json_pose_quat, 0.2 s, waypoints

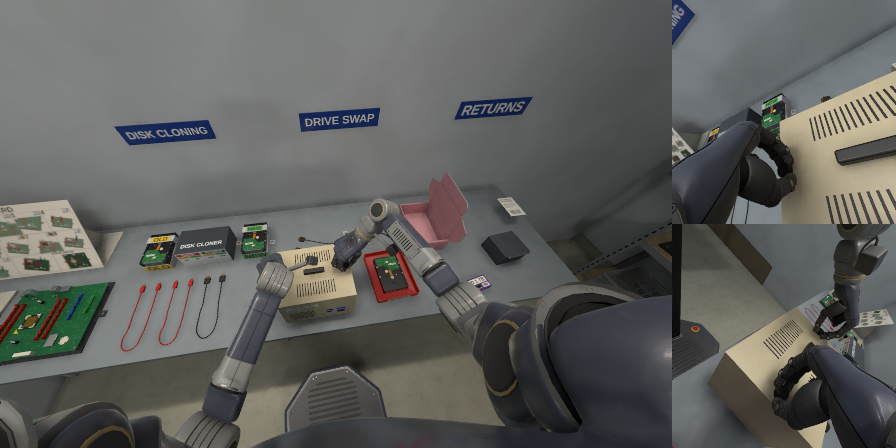R 451 -112 995, 0 0 -100, -25 97 0, 13, tips 15 35 124, 24 61 125, 6 63 125, -10 40 61, -21 40 55. L 452 107 994, 0 1 -100, -95 -30 0, 12, tips 16 -35 123, 23 -59 124, 6 -63 125, -10 -40 62, -21 -40 56. Base. Head -10 52. Camera 108 -13 1679, 60 -11 -79, -17 -98 0
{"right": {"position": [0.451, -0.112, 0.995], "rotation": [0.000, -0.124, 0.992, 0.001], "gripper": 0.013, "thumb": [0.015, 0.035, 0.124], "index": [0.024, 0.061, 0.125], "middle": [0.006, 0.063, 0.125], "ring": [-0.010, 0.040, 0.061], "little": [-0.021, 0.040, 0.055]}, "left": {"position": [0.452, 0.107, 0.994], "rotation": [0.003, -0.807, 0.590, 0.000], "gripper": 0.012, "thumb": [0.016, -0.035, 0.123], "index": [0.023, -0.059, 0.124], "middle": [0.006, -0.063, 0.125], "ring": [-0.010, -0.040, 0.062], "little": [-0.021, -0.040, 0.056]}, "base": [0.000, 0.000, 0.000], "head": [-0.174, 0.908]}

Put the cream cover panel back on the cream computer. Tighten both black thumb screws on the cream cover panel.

{"right": {"position": [0.450, -0.112, 0.994], "rotation": [0.000, 0.007, 1.000, 0.001], "gripper": 0.000, "thumb": [0.018, 0.059, 0.114], "index": [0.022, 0.047, 0.120], "middle": [0.006, 0.050, 0.120], "ring": [-0.010, 0.041, 0.058], "little": [-0.021, 0.040, 0.053]}, "left": {"position": [0.453, 0.107, 0.993], "rotation": [-0.003, -0.723, 0.691, 0.002], "gripper": 0.000, "thumb": [0.017, -0.057, 0.114], "index": [0.022, -0.049, 0.120], "middle": [0.005, -0.049, 0.119], "ring": [-0.010, -0.041, 0.059], "little": [-0.020, -0.040, 0.054]}}
